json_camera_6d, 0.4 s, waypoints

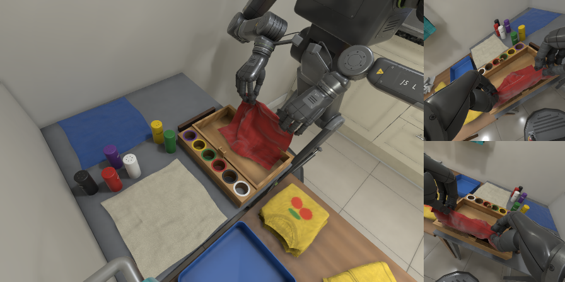R 139 -139 721, 12 81 58, -75 45 -47, 0, tips 14 50 120, 23 57 125, 4 58 125, -13 52 122, -28 54 109. L 221 -54 646, -11 45 89, 81 -48 34, 0, tips 15 -47 121, 17 -59 126, 4 -54 124, -12 -51 122, -28 -53 109. Base. Camera 608, 8 -62 -78
{"right": {"position": [0.139, -0.139, 0.721], "rotation": [0.645, 0.376, -0.665, -0.754, 0.454, -0.474], "gripper": 0.000, "thumb": [0.014, 0.050, 0.120], "index": [0.023, 0.057, 0.125], "middle": [0.004, 0.058, 0.125], "ring": [-0.013, 0.052, 0.122], "little": [-0.028, 0.054, 0.109]}, "left": {"position": [0.221, -0.054, 0.646], "rotation": [-0.578, -0.755, 0.309, 0.809, -0.482, 0.337], "gripper": 0.000, "thumb": [0.015, -0.047, 0.121], "index": [0.017, -0.059, 0.126], "middle": [0.004, -0.054, 0.124], "ring": [-0.012, -0.051, 0.122], "little": [-0.028, -0.053, 0.109]}, "base": [0.000, 0.000, 0.000]}

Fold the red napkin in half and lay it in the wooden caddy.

{"right": {"position": [0.137, -0.141, 0.719], "rotation": [0.640, 0.378, -0.669, -0.756, 0.465, -0.461], "gripper": 0.000, "thumb": [0.019, 0.070, 0.109], "index": [0.020, 0.039, 0.117], "middle": [0.005, 0.048, 0.121], "ring": [-0.013, 0.052, 0.122], "little": [-0.028, 0.054, 0.109]}, "left": {"position": [0.220, -0.054, 0.643], "rotation": [-0.586, -0.743, 0.323, 0.807, -0.502, 0.310], "gripper": 0.000, "thumb": [0.019, -0.068, 0.109], "index": [0.020, -0.039, 0.117], "middle": [0.005, -0.048, 0.122], "ring": [-0.012, -0.052, 0.122], "little": [-0.028, -0.053, 0.109]}, "base": [0.000, 0.000, 0.000]}
